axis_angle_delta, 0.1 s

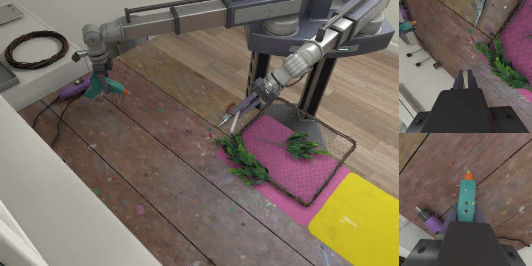R 258 -878 93, -1 1 -100, 100 -3 -1, 32. L 482 -390 166, 16 -70 -70, 26 71 -65, 9. Camera 1238 -536 959, -65 2 -76, 2 100 0

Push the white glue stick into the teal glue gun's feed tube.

right position: 0.0 0.0 0.0; gripper: 0.1
left position: 0.0 0.0 0.0; rotation: -0.92 -0.33 -0.22 0.1; gripper: 0.0
